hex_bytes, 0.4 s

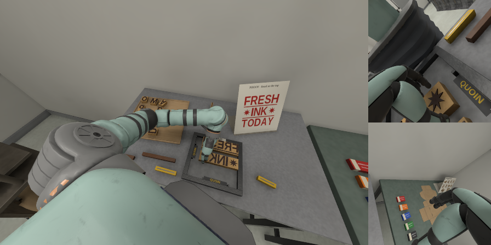R 473 12 63, 0 100 0, 97 0 25, 81, tips 13 -10 103, 18 89 104, 3 90 105. L 86 560 240, 0 100 1, 29 -1 96, 37, tips 13 -5 104, 13 -73 105, 5 -37 61. Base. Head 35 50. Camera 1472, -2 79 62, 100 2 0

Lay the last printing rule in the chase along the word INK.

80080080080080080000080080080080080080080080080080E8FA6A97FD7B16AB89280080080080080080080380280F800800800800800
